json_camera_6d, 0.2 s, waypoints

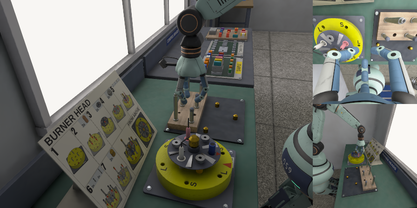R 112 -22 802, 5 86 51, 74 -37 56, 33, tips 0 -24 146, 21 12 146, -21 12 147. Base. Camera 1448, -5 -86 -51
{"arm": {"position": [0.112, -0.022, 0.802], "rotation": [-0.667, -0.352, 0.657, 0.743, -0.371, 0.556], "gripper": 0.033, "thumb": [0.000, -0.024, 0.146], "index": [0.021, 0.012, 0.146], "middle": [-0.021, 0.012, 0.147]}, "base": [0.000, 0.000, 0.000]}

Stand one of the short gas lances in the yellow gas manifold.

{"arm": {"position": [0.123, -0.039, 0.850], "rotation": [-0.643, -0.370, 0.671, 0.765, -0.364, 0.532], "gripper": 0.033, "thumb": [0.000, -0.025, 0.146], "index": [0.021, 0.013, 0.146], "middle": [-0.022, 0.013, 0.146]}, "base": [0.000, -0.001, 0.000]}
